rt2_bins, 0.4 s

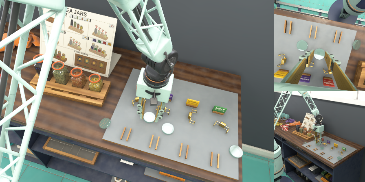R 536 -296 881, 0 0 -100, -5 100 0, 52. Base. Camera 50 -351 1656, 60 15 -78, 29 -96 4

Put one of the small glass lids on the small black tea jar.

0 126 190 152 128 128 128 187 128 128 128
